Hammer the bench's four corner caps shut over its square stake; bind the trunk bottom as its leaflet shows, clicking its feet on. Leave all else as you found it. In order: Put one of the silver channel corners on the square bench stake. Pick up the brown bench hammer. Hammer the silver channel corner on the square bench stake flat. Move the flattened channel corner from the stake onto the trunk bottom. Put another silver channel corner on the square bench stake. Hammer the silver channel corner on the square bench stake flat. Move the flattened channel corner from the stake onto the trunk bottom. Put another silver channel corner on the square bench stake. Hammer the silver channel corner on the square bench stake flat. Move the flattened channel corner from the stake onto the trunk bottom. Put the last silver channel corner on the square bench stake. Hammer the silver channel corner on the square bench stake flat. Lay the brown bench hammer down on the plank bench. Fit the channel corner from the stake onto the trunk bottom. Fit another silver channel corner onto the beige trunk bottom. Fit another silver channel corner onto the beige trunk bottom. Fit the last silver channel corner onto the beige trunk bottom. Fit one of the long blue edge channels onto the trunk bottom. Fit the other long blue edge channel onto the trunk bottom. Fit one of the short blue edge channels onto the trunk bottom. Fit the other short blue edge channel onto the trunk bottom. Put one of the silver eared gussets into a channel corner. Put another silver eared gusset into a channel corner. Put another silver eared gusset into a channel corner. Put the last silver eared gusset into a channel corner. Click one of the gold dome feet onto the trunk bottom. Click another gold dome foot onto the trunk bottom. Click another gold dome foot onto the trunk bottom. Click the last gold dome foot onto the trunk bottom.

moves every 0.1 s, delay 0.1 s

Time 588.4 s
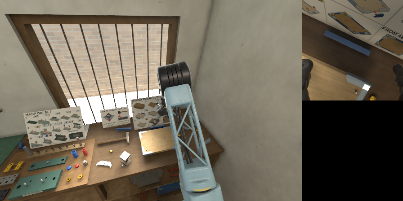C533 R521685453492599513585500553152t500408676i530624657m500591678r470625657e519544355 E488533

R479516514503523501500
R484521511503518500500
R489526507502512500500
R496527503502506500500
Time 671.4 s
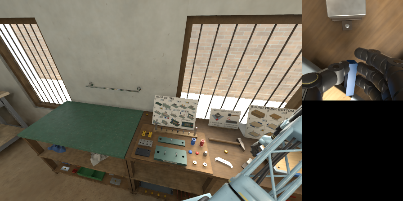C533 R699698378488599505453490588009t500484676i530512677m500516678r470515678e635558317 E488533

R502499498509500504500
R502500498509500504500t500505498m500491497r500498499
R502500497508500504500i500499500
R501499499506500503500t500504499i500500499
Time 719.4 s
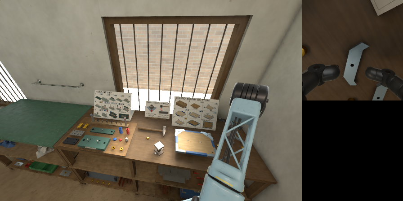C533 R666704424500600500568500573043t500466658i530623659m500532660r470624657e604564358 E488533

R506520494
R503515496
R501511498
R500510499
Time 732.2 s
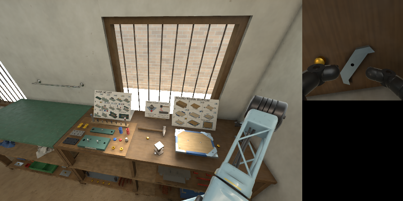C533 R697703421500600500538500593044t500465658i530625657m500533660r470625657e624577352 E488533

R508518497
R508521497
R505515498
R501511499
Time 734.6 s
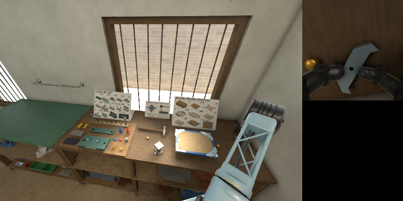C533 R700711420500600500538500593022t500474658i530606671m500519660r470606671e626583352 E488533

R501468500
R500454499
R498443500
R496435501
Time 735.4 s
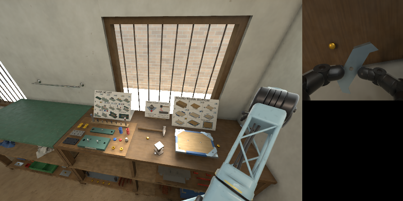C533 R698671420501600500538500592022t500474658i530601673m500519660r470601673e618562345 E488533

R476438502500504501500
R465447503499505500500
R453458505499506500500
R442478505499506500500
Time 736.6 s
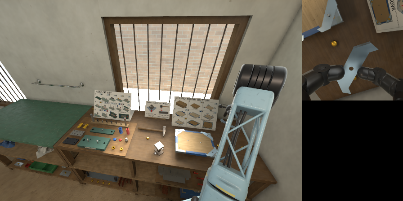C533 R652671423500600499555500583021t500474658i530601673m500518660r470601673e593543345 E488533

R458521485
R443504480
R438500478
R438500478
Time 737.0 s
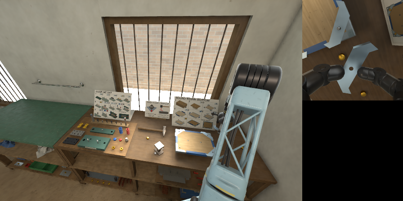C533 R635680417500600500555500583021t500474658i530601673m500518660r470601673e583535342 E488533

R437499477
R437499477
R437499478
R437499478
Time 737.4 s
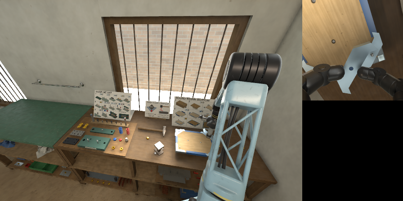C533 R609680407501600500555499583021t500474658i530601673m500518660r470601673e569526334 E488533

R437500478
R436501478
R437504479
R444512481
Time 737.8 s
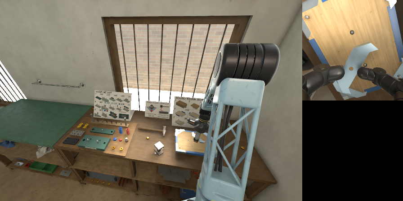C533 R586680398501600500555499583021t500474658i530601673m500518660r470601673e560522329 E488533

R455520484
R474525491
R490524497
R499516500
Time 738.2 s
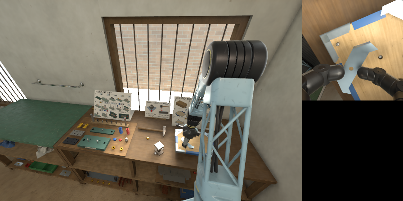C533 R567688392501600500555500583021t500474658i530601673m500518660r470601673e553522332 E488533

hold
hold
hold
R500500500
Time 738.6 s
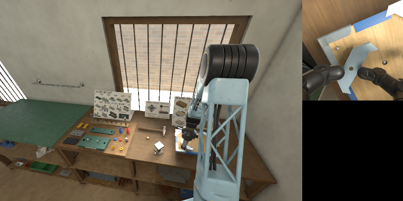C533 R567691392500600500555500583021t500474658i530601673m500518660r470601673e553523333 E488533

hold
R497500499
R490501498501499501500
R483502497501497501500
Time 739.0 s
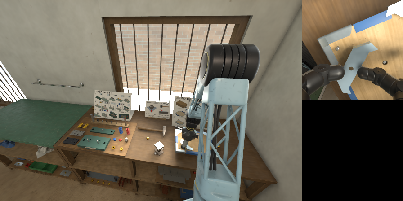C533 R566691391500600500555500583021t500474658i530601673m500518660r470601673e553523333 E488533

R481501497501497501500
R482502497500498501500
R484502497500498501500
R489504498
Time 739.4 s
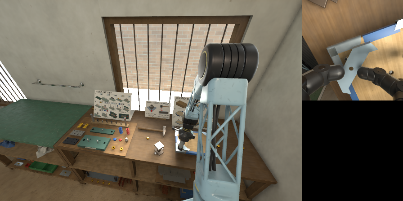C533 R559692390498600501552500585021t500474658i530601673m500518660r470601673e551523333 E488533

R494506499500499501500
R498508500
R500508500
R500507500
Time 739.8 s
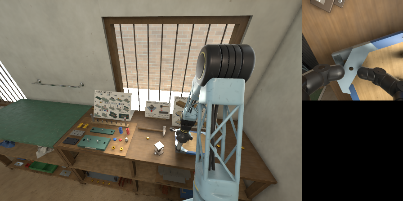C533 R556694390498600501551501586021t500474658i530601673m500518660r470601673e551524334 E488533

R500508500
R500508500
R501507500
Ri500500499m500497498r500500501
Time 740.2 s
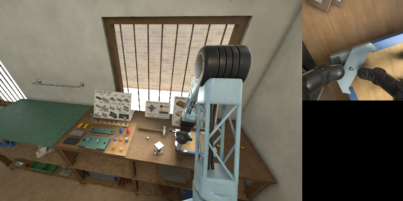C533 R556696390499600503551498586021t500474658i530602673m500518660r470602672e550524335 E488533

R501505500497500502500t500499499i500506497m500502499r500506497
Rt500496500i500519488m500508500r500512493
Rt500495501i500513492m500510501r500509494
Rt500495501i500513489m500509501r500508494
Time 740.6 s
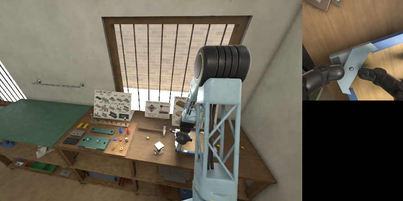C533 R556697390499600504551497586024t500473657i530611668m500520659r470610668e550524336 E488533

Rt500497500i500505495r500508494
R499500500i500506495m500502500r500510492
Rr500510491
Rr500504497
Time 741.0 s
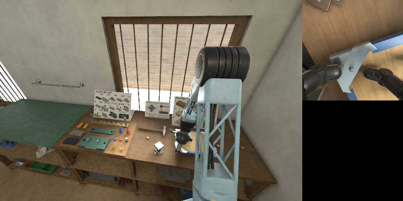C533 R556697390498600501551500586037t500469658i530619662m500529660r470624658e551525336 E488533

Ri500504496
R501498500i500503497r500499501
R500493500i500503497
R500488500i500505496
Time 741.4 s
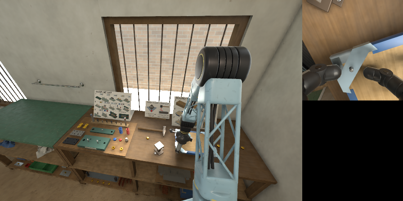C533 R556697390498600501551500586037t500468658i530621660m500529660r470626656e551525335 E488533

R500484500
R500483500i500502498
R500482500
R500485500
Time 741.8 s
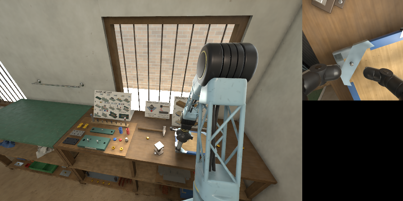C533 R556690390498600501551500586037t500468658i530625657m500529660r470625657e550521330 E488533

R500492500
hold
hold
hold
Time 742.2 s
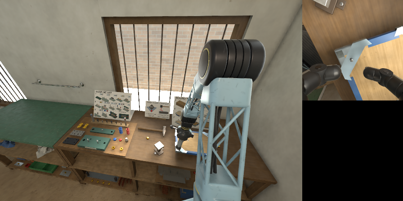C533 R556687390498600501551500586037t500468658i530625657m500529660r470625657e550520328 E488533

hold
R497492502500496500500t500501500m500499500
R492486505500492500500t500503499i500497502m500496498r500498501
R482486510500484500500t500502500i500500499m500498500r500500499
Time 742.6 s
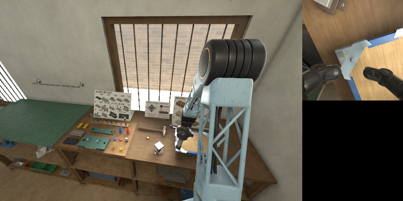C533 R555684391498600501547500588036t500469658i530624658m500528660r470624658e549519326 E488533

R473493514500475500500t500501500i500501500m500498500r500500499
R469498518500469500500t500502499i500497503m500496499r500497503
R469499518500466500500t500499500i500501500m500499500r500501500
R470499517500465500500t500501500i500501499m500501500e502506512
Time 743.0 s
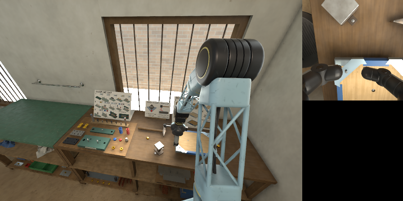C533 R543682397498600500507500600031t500471657i530623659m500524659r470623658e548520328 E488533

R470500516500464500500m500502501e503506512
R472500515500464500500
R472500514500464500500i500504496
R473500515500464500500i500505496
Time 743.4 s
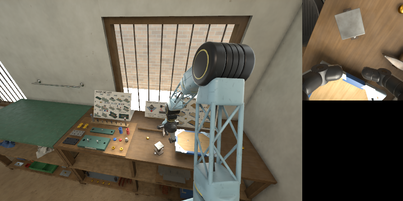C533 R532682402499600499462500593032t500471658i530620661m500526660r470625657e548522332 E488533

R474500514500465500500
R474501514500465501500
R474500514501465501500i500501499
R474500514501464500500
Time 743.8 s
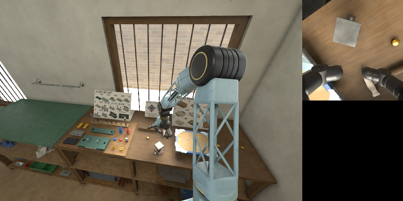C533 R520682409500600499418500557032t500471657i530625657m500526660r470625657e549526339 E488533

R473500515501464500500
R472501515500465500500
R472503515500465501500
R472506515500465501500
